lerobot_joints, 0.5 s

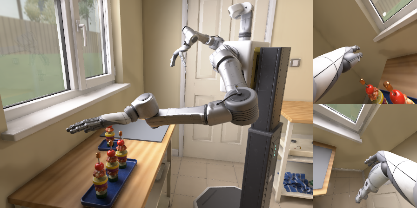R joints 91 50 -58 111 -111 96 -104, 559 -60 430, 0 0 -100, 100 0 0, 104, tips 9 -10 133, 25 112 135, 7 113 135, -11 113 131. L joints -48 51 30 108 -3 -49 84, 232 846 208, 18 44 -88, -33 -82 -48, 39, tips 30 -105 101, 29 -154 105, 5 -166 110, -19 -157 105. Torso joints 787. Base. Camera -397 1192 536, 67 -70 -26, -73 -69 -1
{"right_j1.pos": 90.8, "right_j2.pos": 50.5, "right_j3.pos": -58.1, "right_j4.pos": 110.9, "right_j5.pos": -110.8, "right_j6.pos": 95.6, "right_j7.pos": -103.7, "right_grip.pos": 100, "right_thumb_x.pos": 8.8, "right_thumb_y.pos": -10.0, "right_thumb_z.pos": 133.1, "right_index_x.pos": 24.9, "right_index_y.pos": 112.2, "right_index_z.pos": 134.9, "right_middle_x.pos": 6.5, "right_middle_y.pos": 112.7, "right_middle_z.pos": 135.3, "right_ring_x.pos": -11.4, "right_ring_y.pos": 113.1, "right_ring_z.pos": 131.3, "left_j1.pos": -48.4, "left_j2.pos": 51.3, "left_j3.pos": 30.4, "left_j4.pos": 107.7, "left_j5.pos": -3.4, "left_j6.pos": -49.4, "left_j7.pos": 83.6, "left_grip.pos": 38, "left_thumb_x.pos": 30.5, "left_thumb_y.pos": -104.7, "left_thumb_z.pos": 101.0, "left_index_x.pos": 29.0, "left_index_y.pos": -154.5, "left_index_z.pos": 105.1, "left_middle_x.pos": 4.8, "left_middle_y.pos": -165.5, "left_middle_z.pos": 109.9, "left_ring_x.pos": -18.6, "left_ring_y.pos": -156.7, "left_ring_z.pos": 105.0, "t1.pos": 787.2, "forward.pos": 0.0, "left.pos": 0.0, "turn_left.pos": 0.0}

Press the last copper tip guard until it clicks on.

{"right_j1.pos": 90.9, "right_j2.pos": 50.3, "right_j3.pos": -58.1, "right_j4.pos": 110.8, "right_j5.pos": -110.8, "right_j6.pos": 95.6, "right_j7.pos": -103.7, "right_grip.pos": 100, "right_thumb_x.pos": 8.8, "right_thumb_y.pos": -9.9, "right_thumb_z.pos": 133.1, "right_index_x.pos": 24.9, "right_index_y.pos": 112.2, "right_index_z.pos": 134.9, "right_middle_x.pos": 6.5, "right_middle_y.pos": 112.7, "right_middle_z.pos": 135.4, "right_ring_x.pos": -11.4, "right_ring_y.pos": 113.0, "right_ring_z.pos": 131.4, "left_j1.pos": -51.0, "left_j2.pos": 50.1, "left_j3.pos": 36.9, "left_j4.pos": 121.0, "left_j5.pos": 2.5, "left_j6.pos": -60.2, "left_j7.pos": 77.7, "left_grip.pos": 38, "left_thumb_x.pos": 30.2, "left_thumb_y.pos": -104.9, "left_thumb_z.pos": 101.2, "left_index_x.pos": 29.0, "left_index_y.pos": -154.4, "left_index_z.pos": 105.1, "left_middle_x.pos": 4.7, "left_middle_y.pos": -165.7, "left_middle_z.pos": 110.2, "left_ring_x.pos": -18.6, "left_ring_y.pos": -156.8, "left_ring_z.pos": 104.9, "t1.pos": 786.7, "forward.pos": 0.0, "left.pos": 0.1, "turn_left.pos": 0.0}
